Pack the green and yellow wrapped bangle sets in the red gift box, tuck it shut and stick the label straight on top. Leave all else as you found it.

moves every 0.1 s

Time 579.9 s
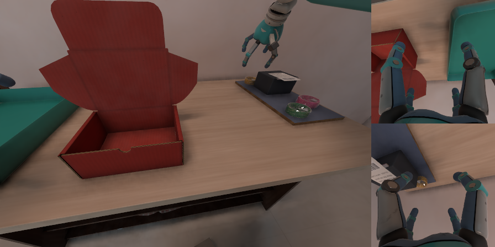C538 R570523393508587549441464572102t500442623i557500623m500557623r443500623e612488313 L418520289499588547430533437126t500573623i573500623m500427623r427500623e375510220 E477538

hold
R502499499 B500500501
R503499498 L500499498500499500500 B500500503
R504498498 L499499497 B500500507
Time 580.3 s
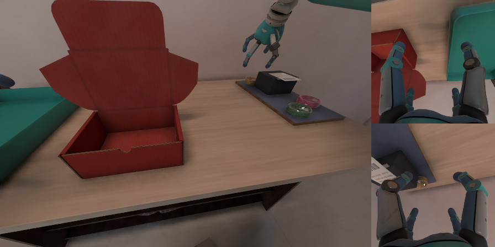C538 R571523392508587549441464572102t500442623i557500623m500557623r443500623e613488312 L418520289499588547431533436126t500573623i573500623m500427623r427500623e375510220 E477538

R505498498500501500500 L497498495500499500500 B500500511
R507498496 L496498493500499500500 B500501514
R510499495500502500500 L496499494500498500500 B500501517
R513499494500503500500 L496499495 B500502519
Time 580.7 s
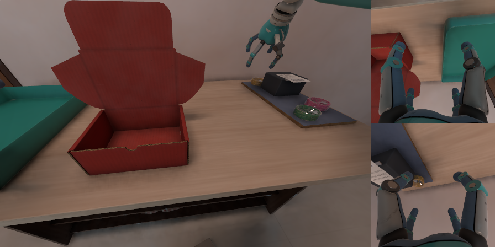C538 R574523391509587549443464574102t500442623i557500623m500557623r443500623e616487310 L416520287498588547432533434126t500573623i573500623m500427623r427500623e375510218 E477538

R516499492500503500500 L497499495500499500500 B500503520
R519498490500503500500 L497498496 B500503521
R521499489500504500500 L497498497500499500500 B500504522
R522499488500504500500 L497499497 B500505523
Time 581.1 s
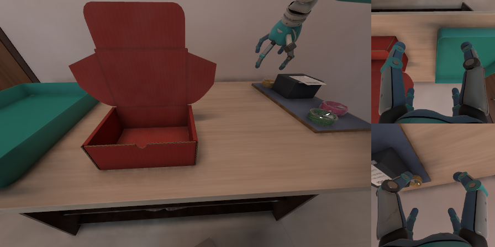C538 R582523387512587549447464577102t500442623i557500623m500557623r443500623e621486305 L415520285498588547433533434126t500573623i573500623m500427623r427500623e374510216 E477538

R522499488500504500500 L498499497 B500506523
R522499487500504500500 L498499497 B500507523
R522499487500504500500 B501507522
R521498487500504500500 L499498499 B501508521
